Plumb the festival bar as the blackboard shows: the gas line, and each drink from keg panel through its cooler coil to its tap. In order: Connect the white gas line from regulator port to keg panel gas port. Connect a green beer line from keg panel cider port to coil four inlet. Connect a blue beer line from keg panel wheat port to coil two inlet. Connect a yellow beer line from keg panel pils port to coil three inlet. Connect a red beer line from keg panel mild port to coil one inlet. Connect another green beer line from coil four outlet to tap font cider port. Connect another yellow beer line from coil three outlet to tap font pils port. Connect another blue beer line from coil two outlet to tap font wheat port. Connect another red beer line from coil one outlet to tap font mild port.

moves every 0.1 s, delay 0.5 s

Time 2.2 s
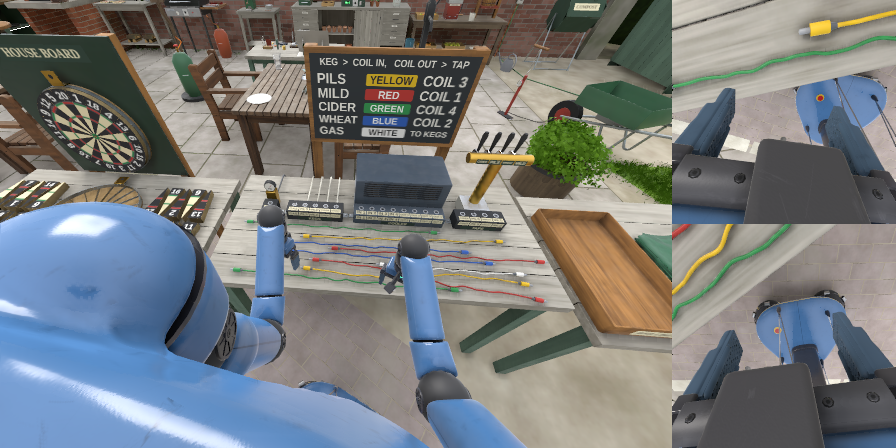C550 R554688338500600500588500452094e556645260 L457688364500600500588500452094e461654288 E529550

hold
B501500501
B504499504
R500500500 L500500500 B509499507
B513498510
B517497514
B521497518
B524497520
B527496522
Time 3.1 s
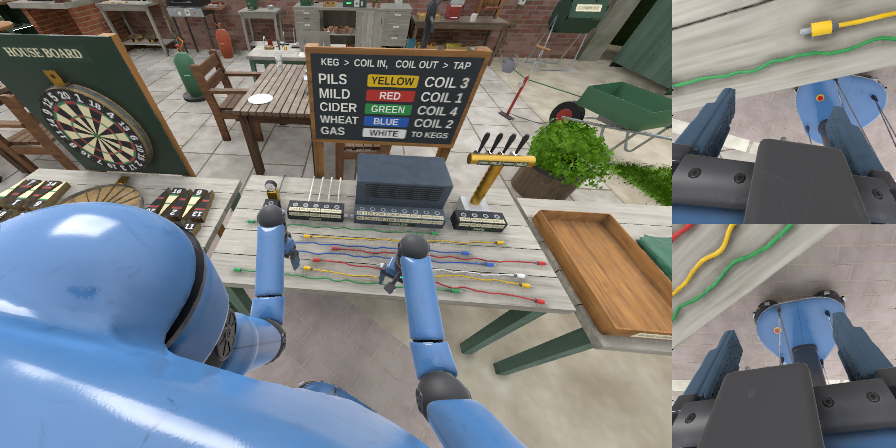C549 R554688338500600500588500452094e556645261 L457688364500600500588500452094e462654289 E529550

B530495525
B532495527
B534496529
B535496530
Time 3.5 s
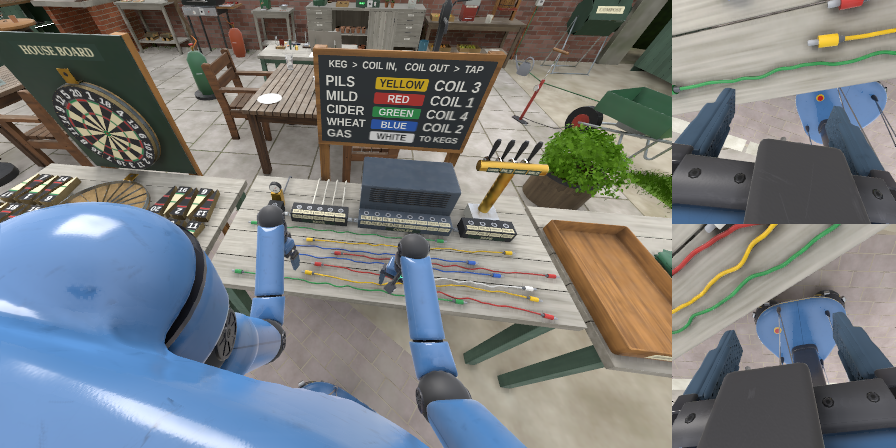C549 R553688338500600500588500452094e556645260 L457688364500600500588500452094e461654288 E529550

B536495530
B537495530
B537495531
B536495531
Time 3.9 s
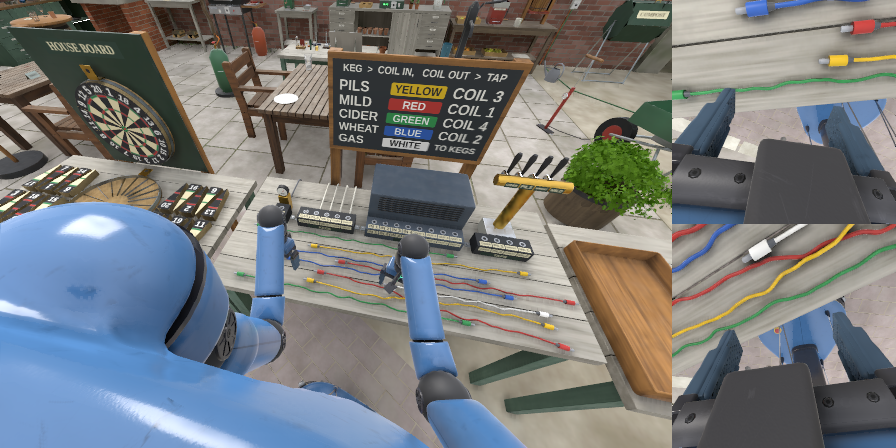C549 R553688338500600500588500452094e556645260 L457688364500600500588500452094e461654288 E529550

B535495530
B534495528
B531495526
B529496525
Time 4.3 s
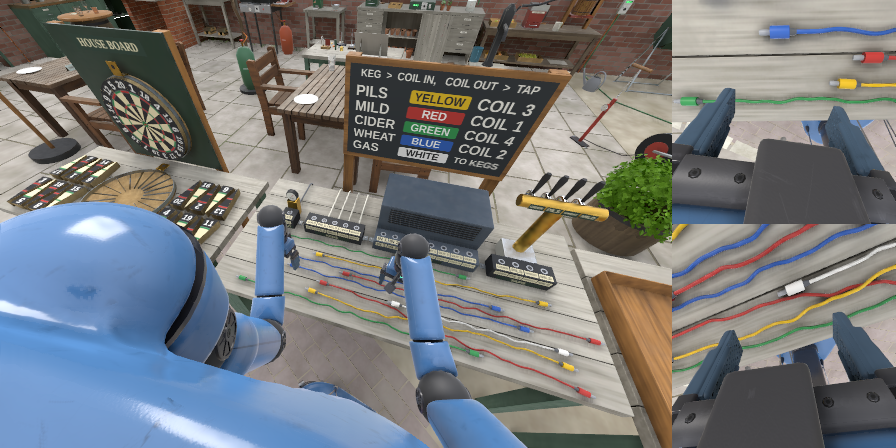C549 R554688338500600500588500452094e556645260 L457688364500600500588500452094e461654288 E529550

B526497523
B523497519
B520497516
B516497514
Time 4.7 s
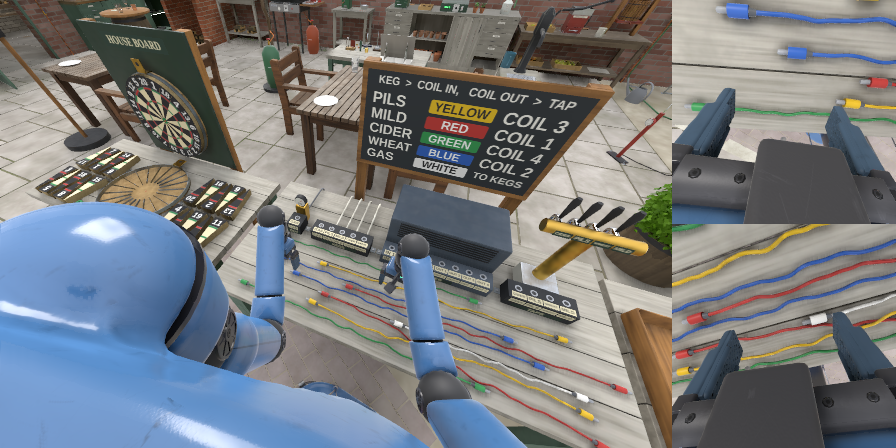C550 R553688338500600500588500452094e556645259 L457688364500600500588500452094e461654288 E529550

B512498511
B508499506
B504499503
hold
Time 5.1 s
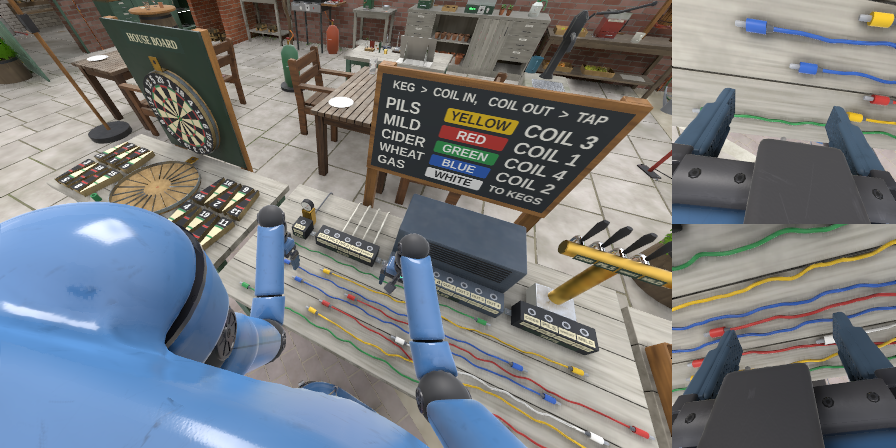C550 R554688338500600500588500452094e556645259 L457688364500600500588500452094e461654288 E529550

hold
hold
hold
hold
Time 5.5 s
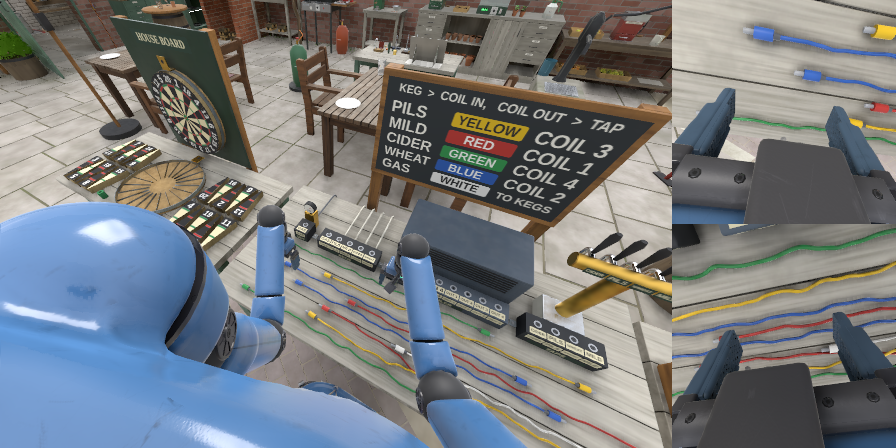C550 R553688338500600500588500452094e556645259 L457688364500600500588500452094e461654287 E529550

hold
E488500
E462501
E431502
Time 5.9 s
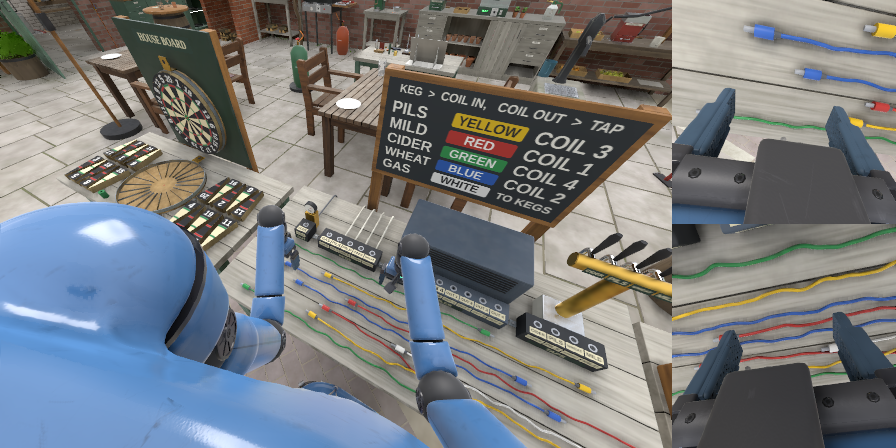C549 R554688338500600500588500452094e556645260 L457688364500600500588500452094e461654288 E529550

E409503
E406503
E425502
E455501
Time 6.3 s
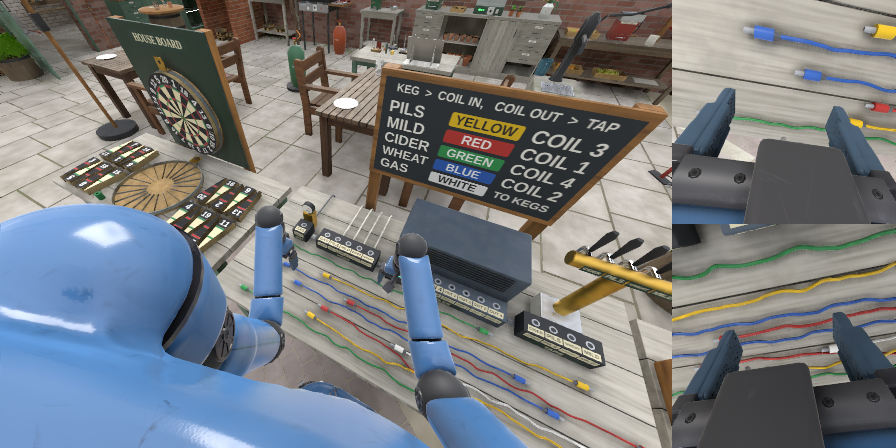C550 R548688340500600500590500457094e554645262 L450688361500600500590500457094e458654285 E526550

hold
hold
hold
hold
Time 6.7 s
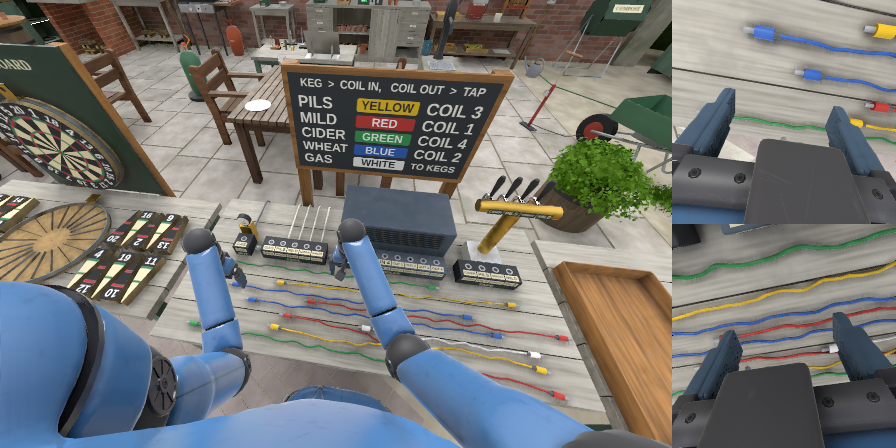C550 R504688349500600500600500494094e539645279 L405688332500600500600500493094e441654265 E504550

hold
hold
R505504498501496499460 L504504501501504501460
R512508496502491497460 L510508504502508503460
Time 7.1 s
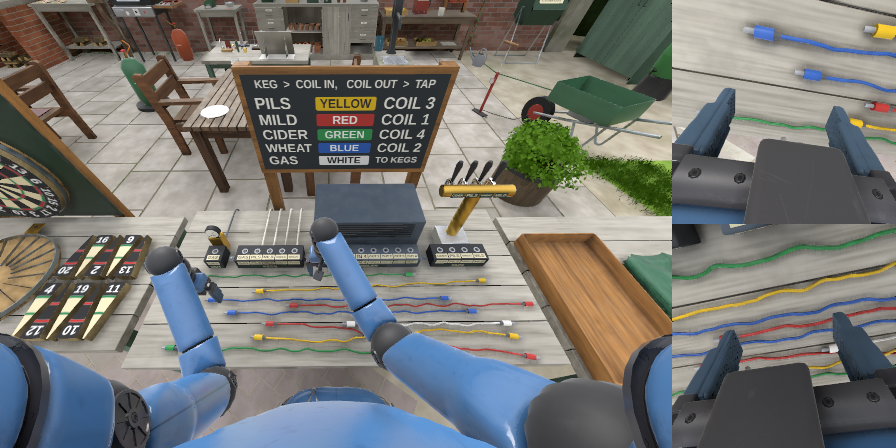C550 R495688349500600500600500501094e535645281 L398688324500600500600500501094e439654260 E500550

R528510492502488495460 L523510509502512505460
R542510489502486494500 L536510515502515506500
R550509487502486494460 L544508517502514507460
R552507486502487494460 L546506518502513507460
R553505486501488494467 L547505518502512506469
R552504487501489493500 L546504517501511505500
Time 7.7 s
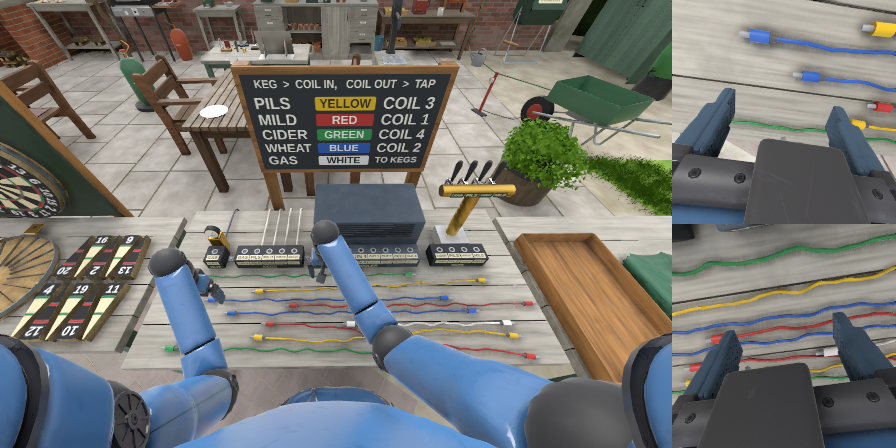C550 R499690348503600502599497510094e538647277 L401690326497600502600503492094e442655258 E500550

R551504487500489493500 L545503516500511505500
R552503487500489493500 L545503515500511505500
R552503487500490493500 L546503513500511505500
R553503487499490493500 L547502511499510506500
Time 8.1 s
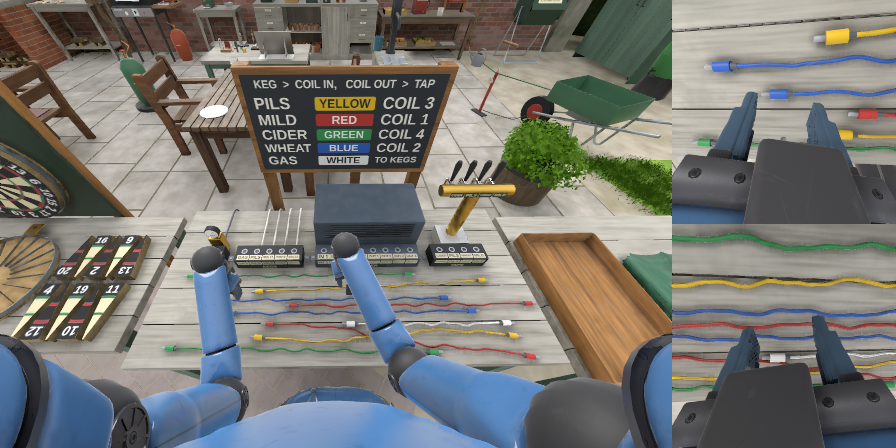C550 R521694342511599507595488530054e548653266 L420694334487599506595514471038e447655255 E500550

R553502487498489493500 L547502509498510506500
R552502487498489493500 L546502507498511506500
R552502488498490493500 L546502504498511506500
R553502489497490493500 L546502501497510506500
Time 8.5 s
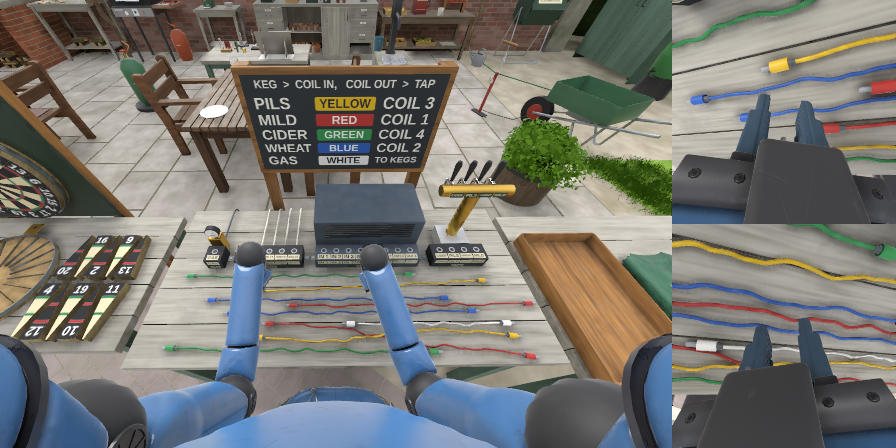C550 R544695336519598510586478545029e555656254 L441695341480598509587522456029e451655258 E500550

R553502489496489492500 L546502499496511506500
R553502489495489492500 L547502496495511507500
R553503489494488492500 L547502492494512507500
R553503489493488492500 L547503488493512507500
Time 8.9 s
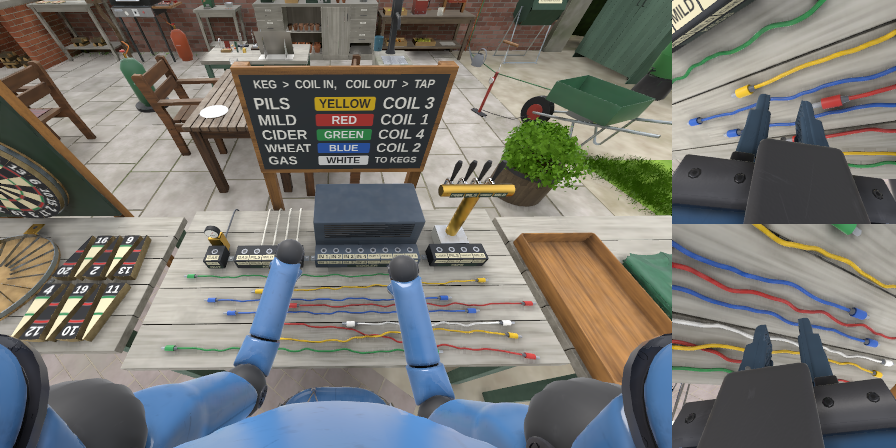C550 R568697330527596511575472559029e557656245 L461696345471595510576529442029e457654264 E500550

R553503490493487491500 L546504484492512507500
R552503491492487491500 L545503481491513507500
R549504492491487492500 L542504478490514507500
R546505493490486492500 L540505476490513507500
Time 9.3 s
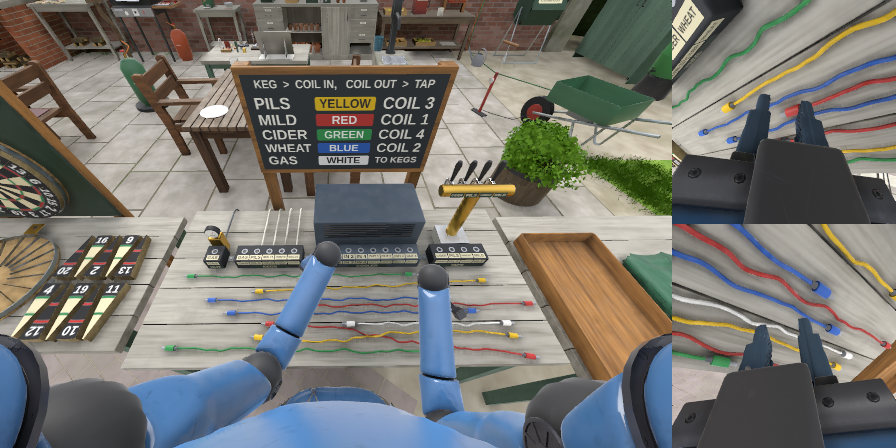C550 R591697325536593510561469573029e558656242 L483698344463592509562532428029e466651269 E500550

R541506494490486492500 L536505474490513506500
R536505495490487492500 L532505474489513506500
R531506497489487493500 L526507475488513505500
R527508498489487494500 L522508477489513505500
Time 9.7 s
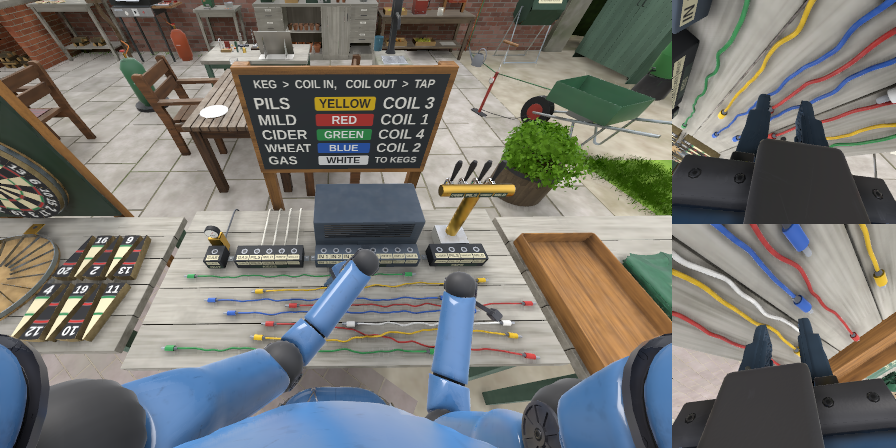C550 R614699321545589507541472587029e558656244 L503699336454588506542528414029e479646273 E500550

R520508499490488495500 L517509482490512504500
R513508499491489495500 L512508487491510503500
R508508500494492497500 L507508492493507502500
R504508500496496498500 L504508495496504501500
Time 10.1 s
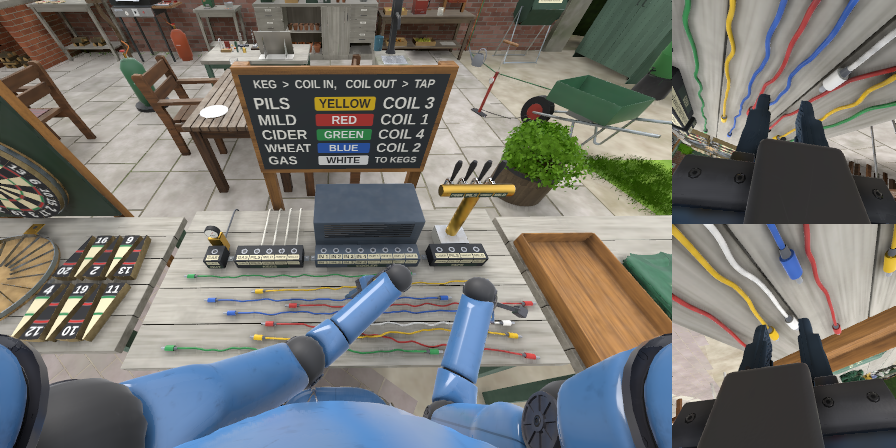C550 R632702318554584503520484597029e560656248 L518702325445584502521516404029e490641274 E500550

R501505500498498499500 L501505498498502501500
R500501500
hold
hold
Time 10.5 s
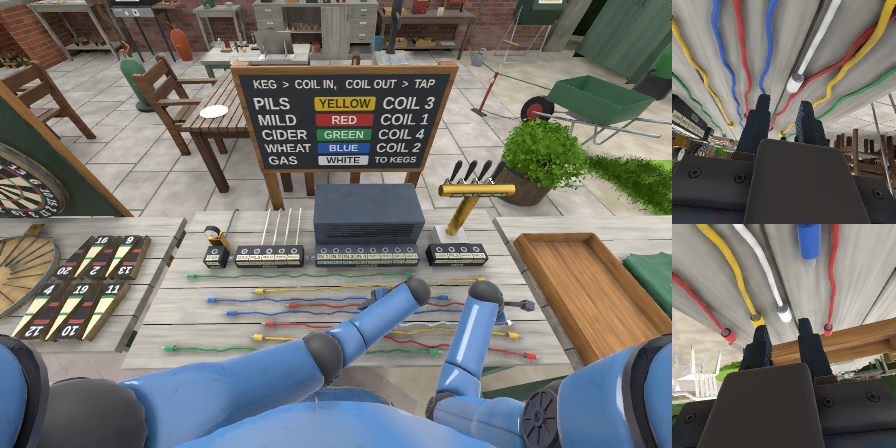C550 R640706317559580501501498600029e562656250 L525706318440580500504503400029e497636274 E500550

hold
hold
R505500500 L490500500500500500477
R510501500 L480501500
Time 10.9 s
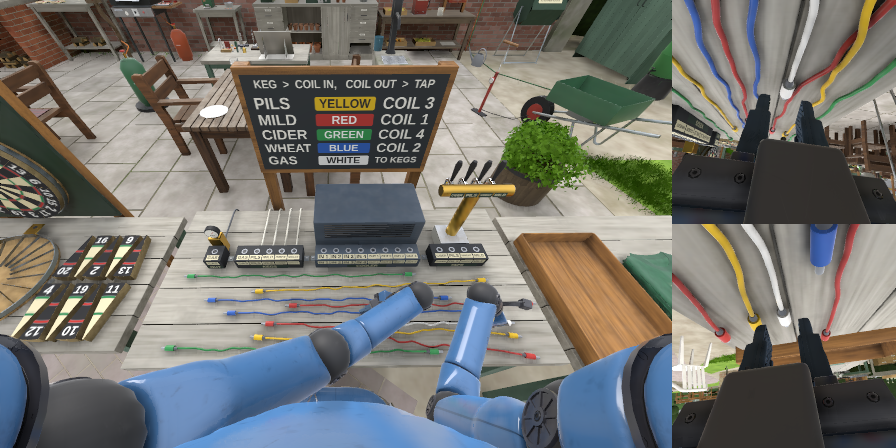C550 R641708317560580501499500600029e562656250 L526707317439580499501500400029e498635275 E500550

R513502499 L473502500500500499500
R514503499 L470503500
R516505500501500500500 L468506500
R515509500 L469509500
R512513499 L476513500
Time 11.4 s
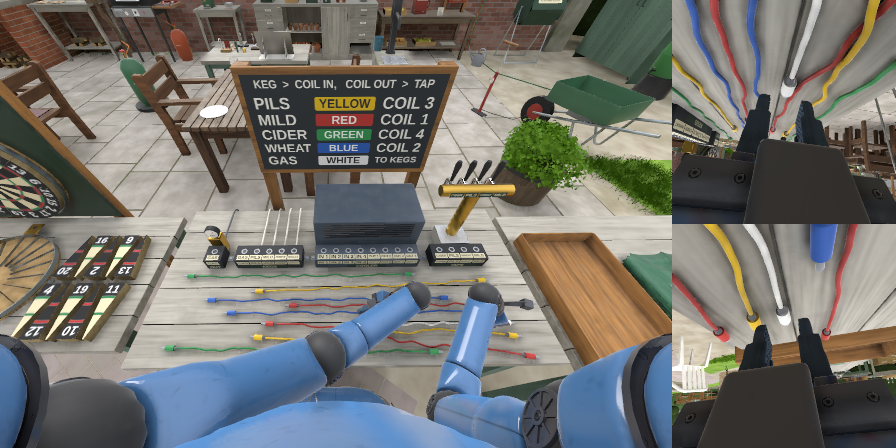C550 R643708317560580501499500600029e563656251 L521708317439580499501500400029e494639273 E500550

R508515500 L484516500
R504514500 L492515500
R502511500 L497511499
R500506500 L500506500501500500500
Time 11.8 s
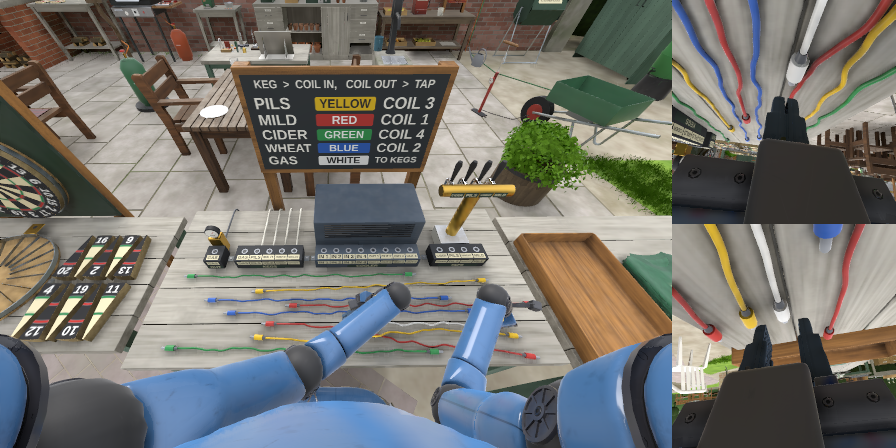C550 R650711317560580501499500600029e566655254 L508710317440580499501500400001e482646268 E500550

R499503499 L500503500501500500524
hold
hold
hold
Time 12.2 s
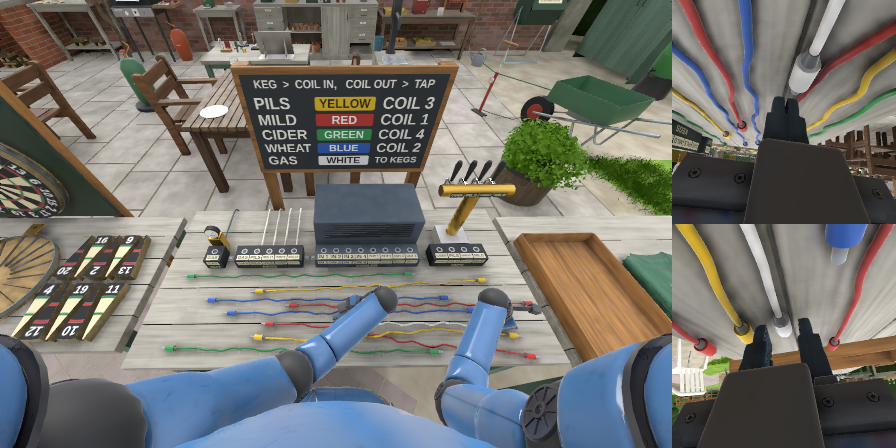C550 R652717317560580501499500600029e568655255 L503717317440580499501500400001e480648267 E500550

hold
hold
L502500499
L510500498
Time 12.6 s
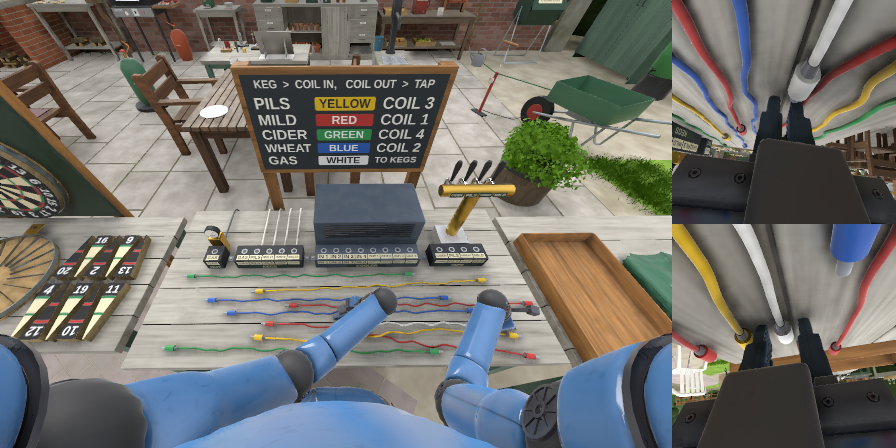C550 R652718317560580501499500600029e568655255 L503717317440580500501501400024e480648268 E500550

L519500498
L524500498
R501500500 L524500497
L518499498
L512500499
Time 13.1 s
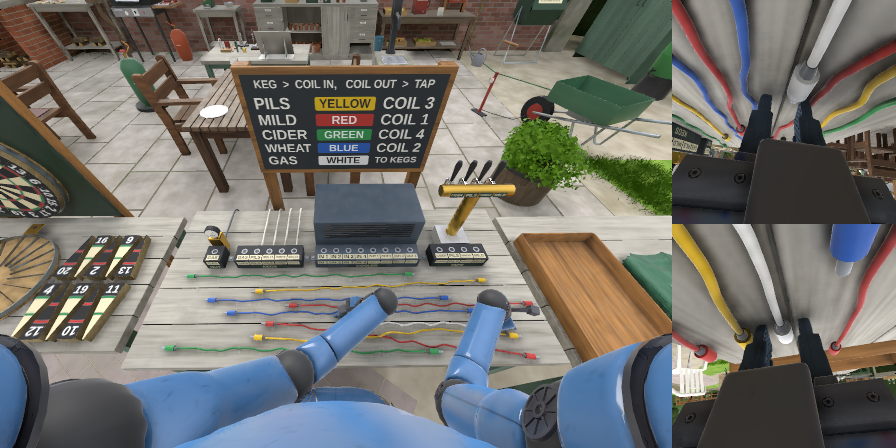C550 R652717317560580501499500600029e568655255 L505718316440580500501501400025e482647268 E500550

L507500499
hold
hold
R500500500500500500470 L500500500500500500475
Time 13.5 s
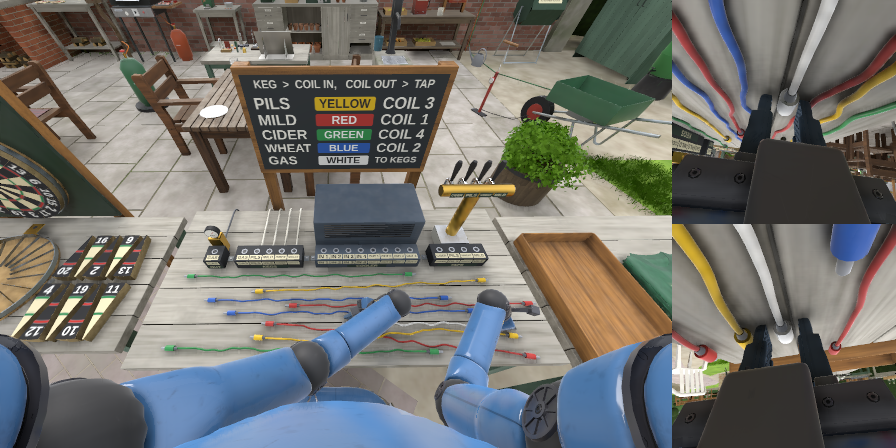C550 R652718317560580501499500600029e567655255 L514718316440580500501501400025e489642271 E500550

hold
hold
hold
hold
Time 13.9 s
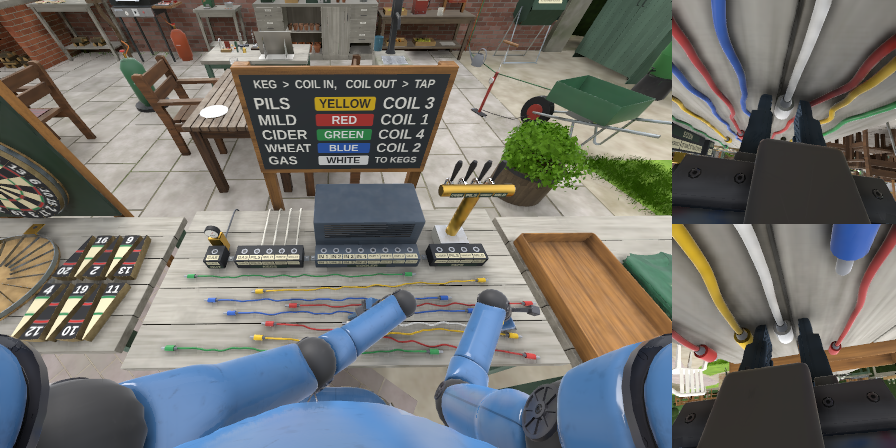C550 R652717317560580501499500600029e568655255 L517718315440580500501501400025e492641272 E500550

hold
hold
hold
R497493501501501502500 L499494500502498497500
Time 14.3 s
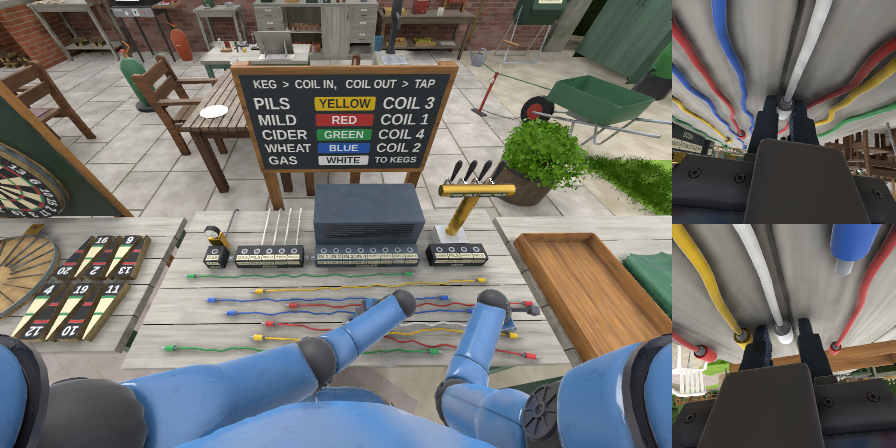C550 R652718317560580501499500600016e568655255 L516718315440580500501501400015e492640272 E500550

R493487501502503504500 L498488501504495494500
R486485502504504506500 L495485502507493491500
R479484503505505508500 L491484504509491489500
R473484503505506510500 L488484504509490488500
R469484505505506510500 L486484505510490488500
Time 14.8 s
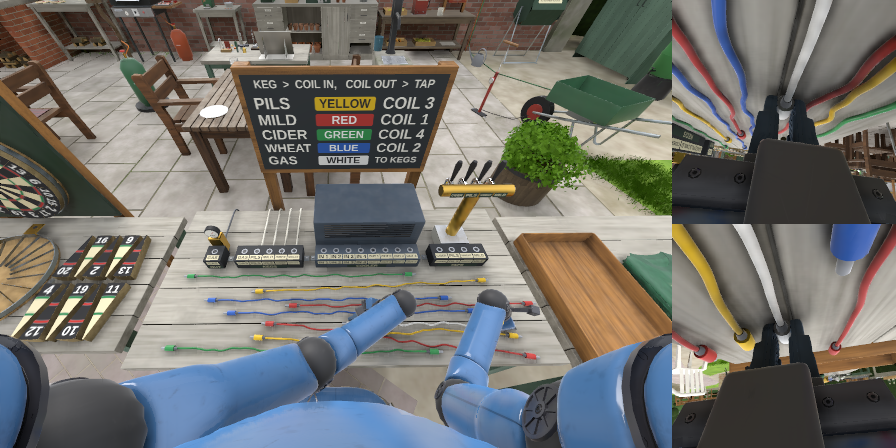C550 R652716317559581501499499600014e567655255 L516717315441581500502502400015e490642271 E500550

R466485506505505509500 L484485506510491488500
R463485506505505510500 L482485507510491488500
R458485506506506510500 L480485508510490488500
R455485507506506510500 L479485508510490488500
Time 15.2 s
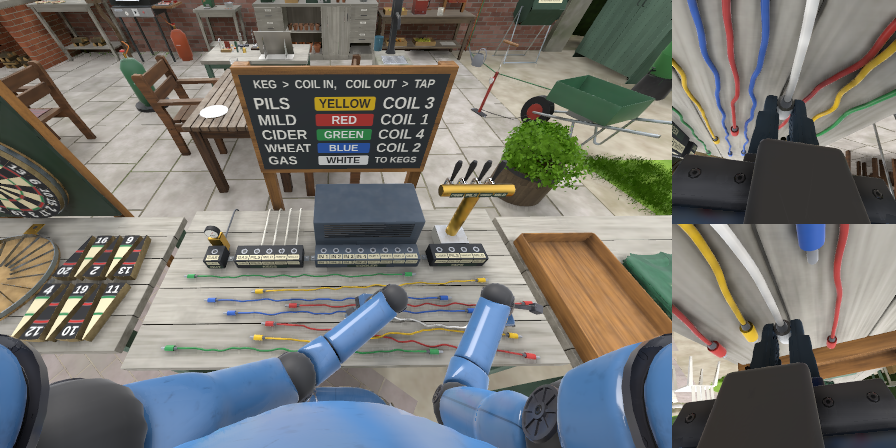C550 R645710318551586503506493600015e566655254 L514711317453588503514511402015e481647266 E500550

R452486507506505511500 L477485508510490488500
R450486507506505511500 L475485508510491488500
R448486507505506510500 L474486508509491488500
R447486508505506510500 L473486508509491488500
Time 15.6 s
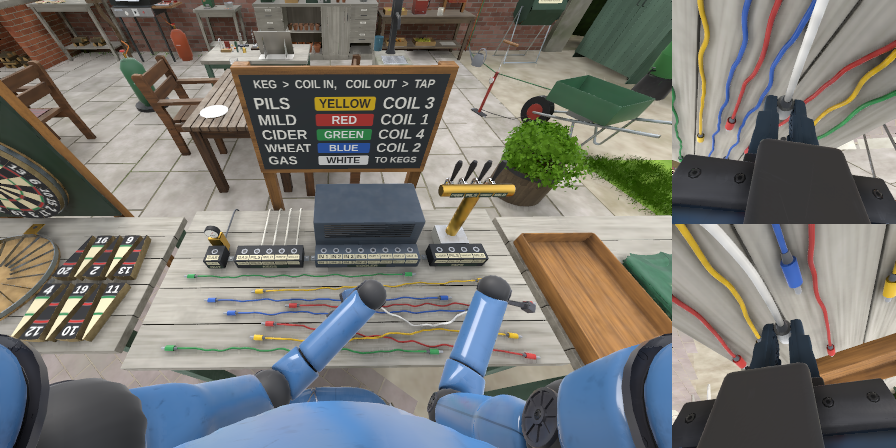C550 R626703321537593507517486597015e562656250 L505703320471595513534522409015e465654257 E500550

R446487508506506511500 L473486508509491489500
R446487508506506511500 L473486508509492490500
R446487507505505510500 L472486507508492490500
R447488507505505510500 L472487507508492491500
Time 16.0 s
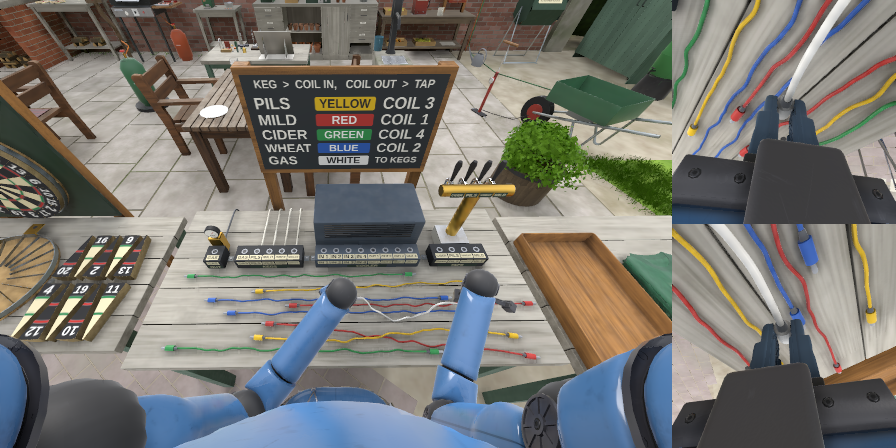C550 R604696324524596512528481594015e559656245 L494696324487596524551527418015e454656248 E500550

R446488508506505510500 L472488508507493491500
R446489508506505510500 L472488508507493491500
R446489508505506510500 L472488507507493492500
R445489508505506510500 L471488507507494493500
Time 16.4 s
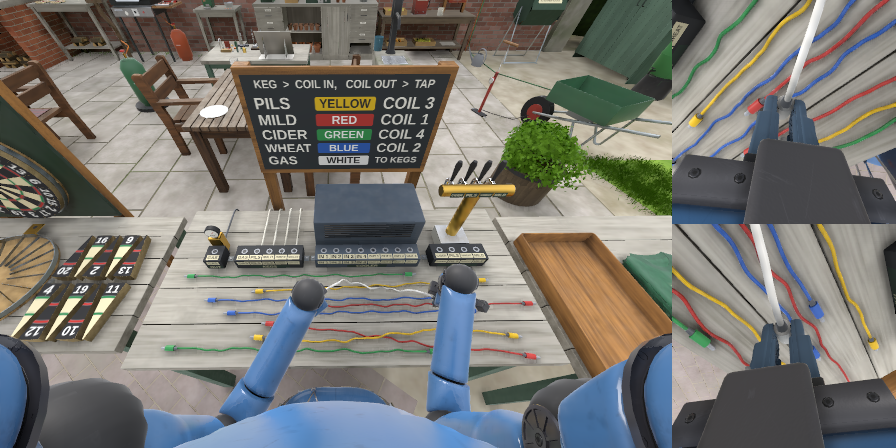C550 R580690327510598519539478589015e557656241 L482690327499594535566527430015e448656237 E500550

R445488508506505509500 L471488507506494493500
R445489508506505509500 L471489507506494493500
R446489508506505510500 L471489507506494493500
R445489509506505510500 L471489507506494493500
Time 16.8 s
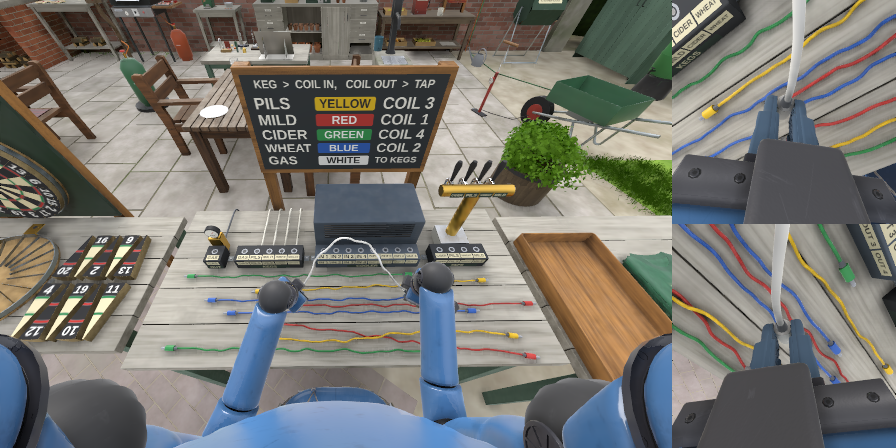C550 R556685330498596526550478584015e558656240 L469685330508589546577524440015e447655229 E500550

R445490509505505510500 L471490507505495494500
R445490509505505510500 L470490507505495494500
R446490509506505510500 L470490508505495494500
R445489509506505510500 L470490508505495494500
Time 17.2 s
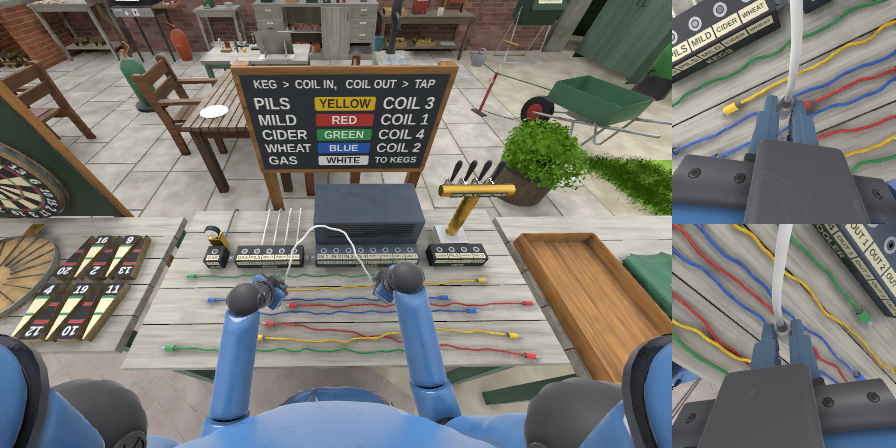C550 R532680333488593535559479578015e558656241 L456680333513583555584520450015e450655225 E500550

R445490509506505510500 L470491508505495494500
R445490510506506510500 L470491508504495495500
R446490510506506510500 L471491508504496495500
R446490511506506510500 L471491509505496494500
